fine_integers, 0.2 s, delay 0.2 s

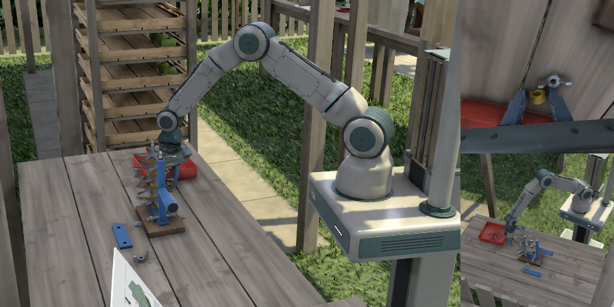R 555 -327 17, 5 -7 -100, 82 57 0, 36. Camera 668 1321 791, -17 -91 -38, -98 18 1
55531,-32717,1704,14176,27163,-653,3565

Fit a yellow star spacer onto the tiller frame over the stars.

55536,-32721,1692,14177,27156,-656,1265
